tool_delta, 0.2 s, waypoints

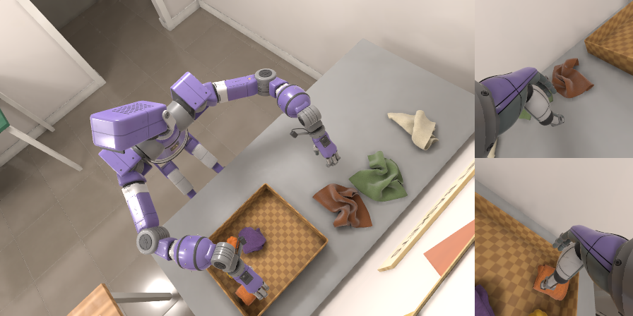R -158 1180 48, 0 100 -1, 69 0 -72, 80, tips 14 -1 125, 21 94 126, 4 94 125, -13 94 122. L 139 1159 514, 0 100 0, -61 0 79, 52, tips 14 -13 124, 21 -80 125, 4 -80 126, -13 -81 122. Base. Camera 1311, -17 89 42, 98 19 0

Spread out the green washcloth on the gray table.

R500500500500500500501t500500500i500500500m500500500r500500500 L500500500t500499500i500500500m500501500r500500500 B501524502
